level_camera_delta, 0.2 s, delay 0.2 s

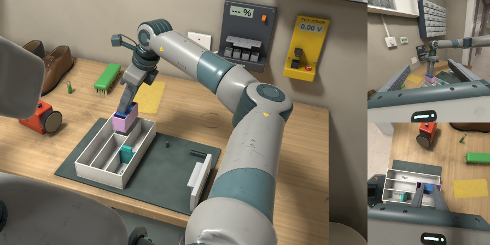R -140 665 867, -35 93 11, 32 0 95, 29. L -387 443 721, 89 7 45, 45 -3 -89, 128. Base. Camera 806, 3 64 77, 100 -5 0

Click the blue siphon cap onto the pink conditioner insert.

R502505501500500499471 L500500500 B500500500
